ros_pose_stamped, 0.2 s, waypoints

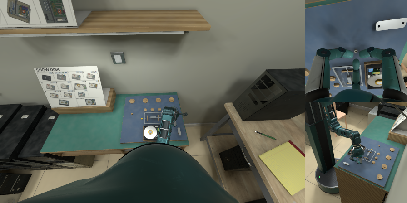R 487 -78 901, 0 0 -100, -89 46 0, 17, tips 0 -16 136, 15 8 137, -15 8 137. Base. Head 7 54. Camera 103 9 1673, 58 7 -81, 12 -99 0
pose: {position: {x: 0.4874, y: -0.0776, z: 0.9012}, orientation: {x: -0.519, y: 0.855, z: 0.001, w: 0.000}}
gripper: {position: 0.0167}
thumb: {thumb_x: 0.0000, thumb_y: -0.0163, thumb_z: 0.1361}
index: {index_x: 0.0147, index_y: 0.0085, index_z: 0.1366}
middle: {middle_x: -0.0145, middle_y: 0.0084, middle_z: 0.1366}
base: {forward: 0.0000, left: 0.0000, turn_left: 0.000}
head: {pan: 0.122, tilt: 0.943}

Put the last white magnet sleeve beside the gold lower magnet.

pose: {position: {x: 0.4867, y: -0.0771, z: 0.8888}, orientation: {x: -0.518, y: 0.855, z: 0.001, w: 0.000}}
gripper: {position: 0.0165}
index: {index_x: 0.0148, index_y: 0.0084, index_z: 0.1366}
middle: {middle_x: -0.0147, middle_y: 0.0083, middle_z: 0.1366}
